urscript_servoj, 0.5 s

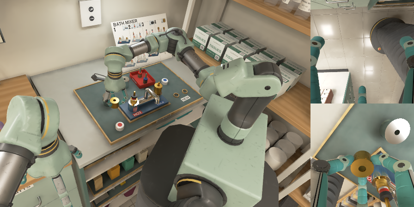R joints 100 41 -102 103 -115 99 -46, 497 -207 114, 0 0 -100, -23 -97 0, 36, tips 0 -26 147, 23 13 146, -22 13 147. L joints 115 54 -88 121 -110 126 -64, 379 248 270, 0 0 -100, 0 -100 0, 142, tips 0 82 147, 71 -41 147, -71 -41 147. Torso joints 376. Base. Camera 115 401 818, 21 -69 -69, -90 -42 14
servoj([1.7456, 0.7173, -1.7862, 1.8015, -2.0016, 1.7330, -0.8073]) # right
rq_move(190) # right
set_thumb([0.000, -0.026, 0.147]) # right
set_index([0.023, 0.013, 0.146]) # right
set_middle([-0.022, 0.013, 0.147]) # right
servoj([2.0142, 0.9368, -1.5366, 2.1196, -1.9124, 2.1937, -1.1147]) # left
rq_move(0) # left
set_thumb([0.000, 0.082, 0.147]) # left
set_index([0.071, -0.041, 0.147]) # left
set_middle([-0.071, -0.041, 0.147]) # left
set_torso([0.376])
set_base([0.000, 0.000, 0.0000])

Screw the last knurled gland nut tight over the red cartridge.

servoj([2.0525, 0.9390, -1.9320, 1.9776, -1.8643, 1.8077, -2.2622]) # right
rq_move(216) # right
set_thumb([0.000, -0.009, 0.140]) # right
set_index([0.003, 0.001, 0.136]) # right
set_middle([-0.001, 0.000, 0.136]) # right
servoj([2.0133, 0.9361, -1.5379, 2.1168, -1.9134, 2.1932, -1.1166]) # left
